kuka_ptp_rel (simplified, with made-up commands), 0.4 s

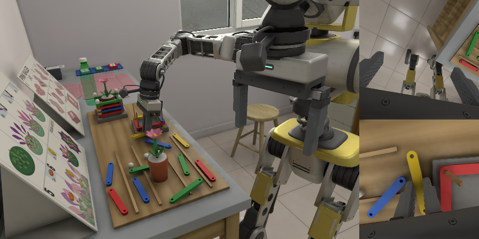R joints 107 85 -114 120 -101 76 49, 381 -382 932, 20 -5 -98, -23 -97 0, 14. L joints 129 31 -109 88 -57 95 -127, 447 140 1152, 0 0 -100, 0 -100 0, 110. Torso joints 410. Base. Camera 770 339 1355, -54 -72 -43, -78 62 -7

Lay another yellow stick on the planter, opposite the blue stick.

R: PTP_REL {A1 4.57, A2 2.93, A3 7.98, A4 -3.87, A5 11.92, A6 8.25, A7 -36.94}
R: GRIP(10.5)
L: PTP_REL {A1 -0.01, A2 -0.02, A3 0.00, A4 -0.05, A5 0.00, A6 0.01, A7 -0.02}
